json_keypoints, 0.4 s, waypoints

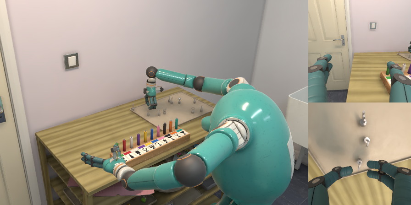R 580 -379 63, 2 4 -100, -68 73 1, 29, tips 0 -23 129, 12 23 131, -12 23 131. L 537 332 205, 83 -55 -5, -55 -83 -6, 126, tips 0 75 145, 12 -74 147, -12 -74 147. Base. Camera -15 1279 977, 29 -85 -45, -94 -34 3
{"right": {"points": [577.3, -383.3, 182.5, 597.0, -396.8, 62.4, 563.4, -361.1, 62.9], "thumb": [0.0, -23.3, 129.4], "index": [11.5, 23.0, 131.0], "middle": [-11.5, 22.7, 130.8]}, "left": {"points": [436.4, 397.7, 210.3, 496.3, 271.1, 199.9, 576.8, 392.6, 209.2], "thumb": [0.0, 75.1, 145.4], "index": [11.5, -74.0, 146.5], "middle": [-11.5, -74.1, 146.5]}, "base": [0.0, 0.0, 0.000]}

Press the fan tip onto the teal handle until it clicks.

{"right": {"points": [587.1, -379.3, 178.6, 606.7, -396.0, 58.9, 570.6, -362.7, 58.4], "thumb": [0.0, -24.1, 130.1], "index": [11.5, 23.0, 130.9], "middle": [-11.5, 22.8, 130.8]}, "left": {"points": [436.3, 397.8, 210.3, 496.1, 271.1, 199.9, 576.7, 392.6, 209.2]}, "base": [0.2, 0.1, 0.000]}
